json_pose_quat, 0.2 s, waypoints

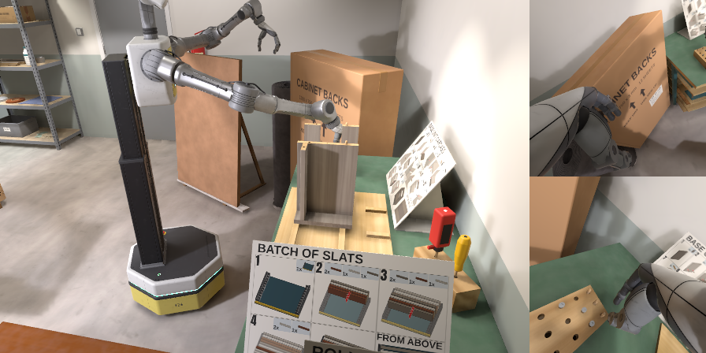R 841 -414 838, -1 1 -100, 99 -10 -1, 7, tips 16 34 134, 17 67 136, 7 48 80, -11 44 71. L 651 294 1186, -17 0 -98, -97 16 17, 67, tips 12 -9 134, 25 -93 135, 7 -93 136, -12 -93 132. Base. Camera 208 -1856 1509, 16 88 -45, 98 -20 -3
{"right": {"position": [0.841, -0.414, 0.838], "rotation": [0.006, -0.742, -0.670, 0.003], "gripper": 0.007, "thumb": [0.016, 0.034, 0.134], "index": [0.017, 0.067, 0.136], "middle": [0.007, 0.048, 0.080], "ring": [-0.011, 0.044, 0.071]}, "left": {"position": [0.651, 0.294, 1.186], "rotation": [0.066, 0.644, -0.760, -0.057], "gripper": 0.067, "thumb": [0.012, -0.009, 0.134], "index": [0.025, -0.093, 0.135], "middle": [0.007, -0.093, 0.136], "ring": [-0.012, -0.093, 0.132]}, "base": [0.000, 0.000, 0.000]}

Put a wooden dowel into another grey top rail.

{"right": {"position": [0.842, -0.411, 0.818], "rotation": [0.003, -0.741, -0.671, 0.000]}, "left": {"position": [0.650, 0.294, 1.186], "rotation": [0.067, 0.644, -0.760, -0.057], "thumb": [0.012, -0.008, 0.134], "index": [0.026, -0.092, 0.135]}}
